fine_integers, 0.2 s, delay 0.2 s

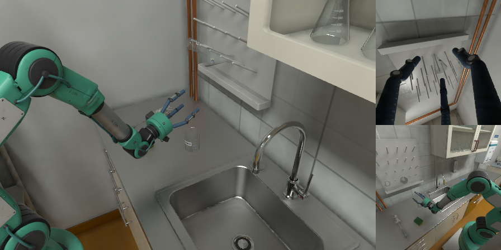R 720 326 236, 92 31 22, -11 77 -63, 98. Camera 240 -651 844, 37 75 -55, 89 -46 -3
72038,32604,23608,-6674,11748,-3168,9785

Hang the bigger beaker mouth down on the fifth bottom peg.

68123,28653,18179,-12020,12742,-5555,9390
